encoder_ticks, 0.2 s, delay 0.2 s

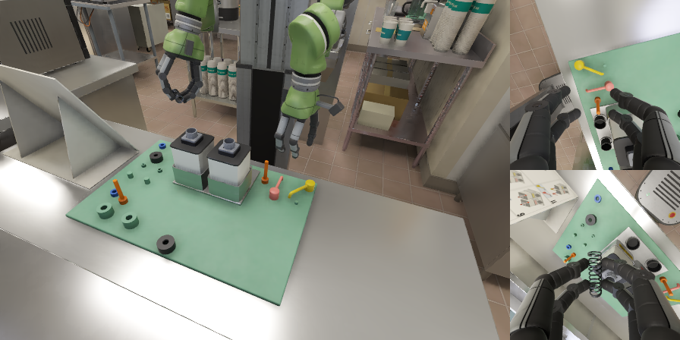R joints -21 -51 83 87 115 133 18, 413 -143 1068, 30 -17 -94, -57 76 -32, 15, tips 18 -15 146, 18 16 146, -18 16 146, -18 -15 146. L joints -4 -36 85 57 130 134 -68, 436 177 994, 0 0 -100, 93 -38 0, 59, tips 18 29 147, 18 -46 152, -18 -30 147, -18 30 146. Torso joints 832. Base. Camera 978 198 1353, -75 -17 -64, -25 97 4
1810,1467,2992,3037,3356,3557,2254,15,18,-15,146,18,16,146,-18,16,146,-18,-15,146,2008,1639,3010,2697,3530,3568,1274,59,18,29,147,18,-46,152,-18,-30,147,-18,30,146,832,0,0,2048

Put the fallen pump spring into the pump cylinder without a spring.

1730,1440,2961,3079,3322,3456,2207,1,18,-9,144,18,7,143,-18,5,142,-18,-4,141,2008,1639,3010,2697,3530,3568,1274,59,18,30,146,18,-46,152,-18,-29,147,-18,29,147,832,0,0,2048
